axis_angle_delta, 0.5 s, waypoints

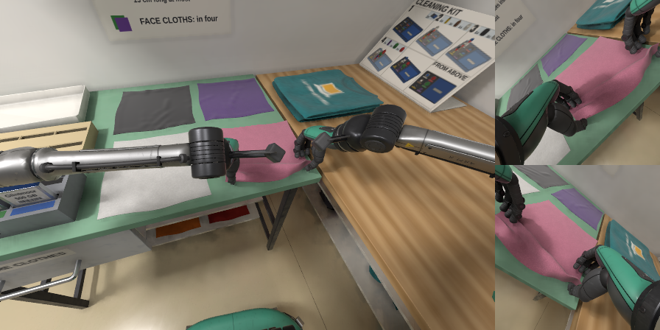R 496 -241 821, 2 9 -100, 98 18 4, 32, tips 15 23 124, 21 71 125, 4 70 125, -12 71 121, -28 73 110. L 483 -45 819, 3 -8 -100, -99 15 -5, 33, tips 15 -23 124, 21 -70 126, 4 -71 125, -13 -71 121, -27 -73 109. Base. Head -10 38. Camera 174 -15 1217, 63 -14 -77, -17 -98 4

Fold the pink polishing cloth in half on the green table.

right position: 0.9 0.1 2.5; rotation: -0.17 -0.97 0.15 0.6; gripper: 3.3; thumb: 0.0 0.0 0.0; index: 0.1 0.0 0.0; middle: 0.0 0.0 -0.1; ring: 0.0 0.0 0.0; little: 0.0 0.0 0.0
left position: 0.8 0.1 2.6; rotation: 0.91 -0.41 0.01 0.5; thumb: 0.0 0.0 -0.1; index: 0.0 0.0 0.0; middle: 0.0 0.0 0.0; ring: 0.0 0.0 0.0; little: 0.0 0.0 0.0
base: 0.0 0.0 0.0
head: -0.1 0.0
